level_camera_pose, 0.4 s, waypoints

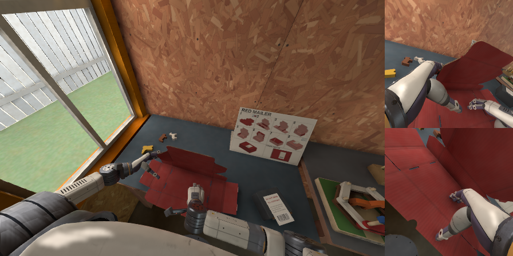R 0 732 193, 0 100 0, 3 0 100, 96, tips 15 -12 123, 21 106 124, 4 106 125, -13 107 121, -28 104 102. L -155 598 317, 88 45 -12, -19 11 -97, 96, tips 15 12 123, 21 -106 124, 4 -107 126, -12 -107 122, -28 -104 102. Camera 749, 0 72 70, 100 0 0
R500683298500600500503500600096t500500500i500500500m500500500r500500500l500500500 L461650329588545488481511403096t500500500i500500500m500500500r500500500l500500500

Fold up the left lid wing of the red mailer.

R500685297500600497502503600096t500501500m502496502 L457661315589545502482538409096t500500501i501502501
